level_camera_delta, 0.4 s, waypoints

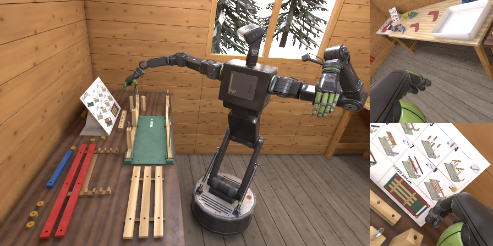R -372 654 1653, 0 100 1, -97 1 -24, 35, tips 15 22 124, 23 72 125, 7 72 126, -10 40 66, -22 39 59. L 547 342 815, 0 100 -1, 42 1 91, 96, tips 15 12 123, 21 -106 124, 4 -106 125, -13 -107 122, -28 -104 102. Base. Camera 831, 4 48 87, 100 -7 0

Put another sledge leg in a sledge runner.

R498563498500501500501t500500500i500500500m500500500r500500500l501500499 L500500500500500500500 B500500500
